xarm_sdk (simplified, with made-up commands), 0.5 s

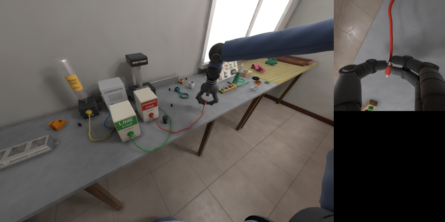R 781 -349 74, 11 -7 -99, 53 85 0, 7, tips 0 -16 158, 15 14 159, -15 14 161. Base. Head -5 40. Camera 140 -13 566, 76 -6 -65, -8 -100 0
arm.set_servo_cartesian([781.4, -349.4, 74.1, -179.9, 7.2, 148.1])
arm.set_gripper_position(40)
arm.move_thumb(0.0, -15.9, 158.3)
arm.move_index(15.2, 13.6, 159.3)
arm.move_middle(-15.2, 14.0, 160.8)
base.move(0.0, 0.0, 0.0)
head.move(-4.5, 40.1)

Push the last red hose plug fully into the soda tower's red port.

arm.set_servo_cartesian([798.5, -240.8, 120.0, -180.2, 6.7, 167.9])
arm.set_gripper_position(3)
arm.move_thumb(0.0, -9.7, 155.0)
arm.move_index(15.2, 9.3, 157.1)
arm.move_middle(-15.2, 6.9, 157.0)
